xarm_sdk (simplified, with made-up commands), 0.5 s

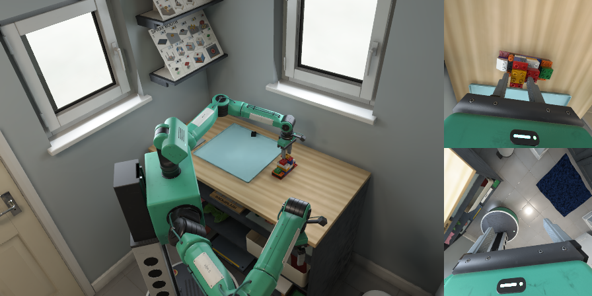R 446 -366 272, 0 0 -100, 0 -100 0, 110. L 673 334 107, 0 1 -100, -83 -56 0, 41. Base. Camera 123 -1094 1374, 11 78 -62, 98 -20 -8
right.set_servo_cartesian([446.5, -366.5, 271.9, -179.9, 0.1, 0.0])
right.set_gripper_position(850)
left.set_servo_cartesian([672.7, 334.1, 107.3, -179.8, 0.2, -55.7])
left.set_gripper_position(314)
base.move(0.0, 0.0, 0.0)

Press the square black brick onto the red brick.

right.set_servo_cartesian([446.6, -366.2, 271.6, -179.9, 0.1, 0.0])
left.set_servo_cartesian([652.8, 414.8, 133.4, -179.7, 0.3, -51.4])
left.set_gripper_position(353)
base.move(0.1, 0.0, 0.0)
